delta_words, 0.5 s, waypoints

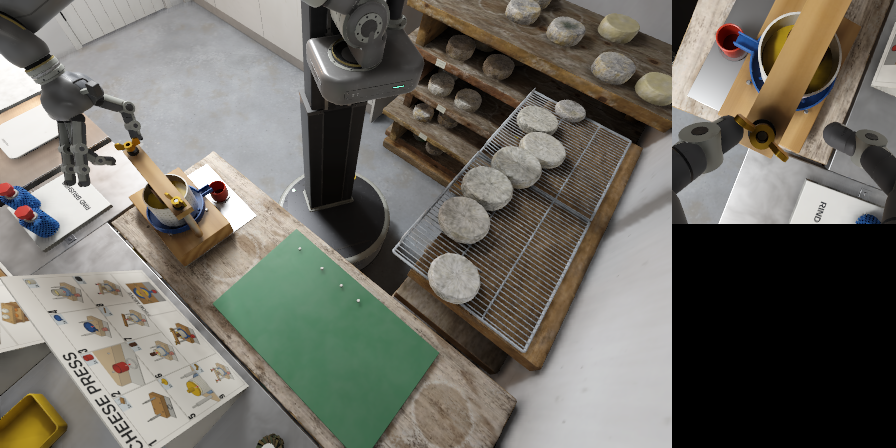R -474 617 531, 37 90 -21, -38 -6 -92, 64, tips 0 -45 169, 30 124 157, 0 42 172, -30 125 157. Base. Camera 856, 4 88 48, 100 -5 0

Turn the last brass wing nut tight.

R left 8 near 47 tipaway 0 close 1t500501500i500500500m500500500r500500500
